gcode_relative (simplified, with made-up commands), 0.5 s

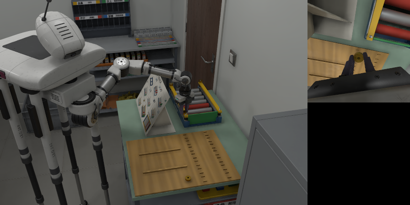R 506 519 160, 0 0 -100, 34 94 0, 27. Base. Camera 1199 -785 1169, -48 69 -54, 83 56 -2

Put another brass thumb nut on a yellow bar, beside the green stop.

G91 G1 X-17.4 Y54.6 Z2.9 A-0.1 B0.0 C21.8 S18.9
